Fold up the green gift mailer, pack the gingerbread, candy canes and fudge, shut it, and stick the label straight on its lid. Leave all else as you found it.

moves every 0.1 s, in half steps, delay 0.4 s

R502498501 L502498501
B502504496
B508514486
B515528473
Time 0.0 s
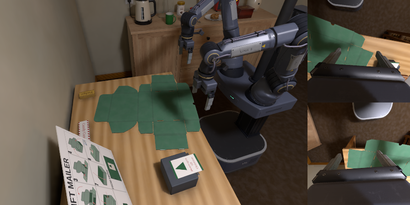C543 R548653512500600500529500404110e605565558 L552647409500600500529500404110e629570412

B522539462
B527547454
B528550451
R502500501 B528549451
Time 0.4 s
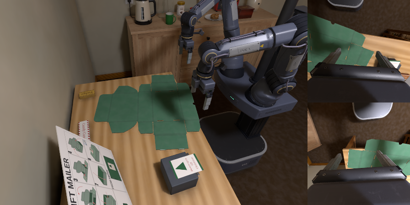C543 R548653511500600500527500404110e605565556 L549647409500600500527500404110e627570410

B524542458
B519533467
B511521480
hold
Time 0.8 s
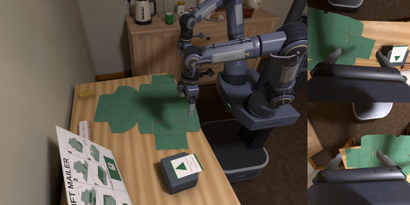C543 R545653502500600500511500401110e609565537 L531647400500600500512500401110e606570390

hold
hold
hold
hold
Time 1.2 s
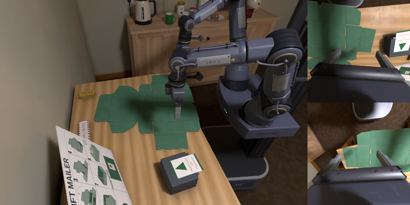C543 R543653498500600500505500400110e609565530 L522647398500600500505500400110e597570383

hold
hold
R460518493 L477524507
R419538485497500501500 L452550514502500501500
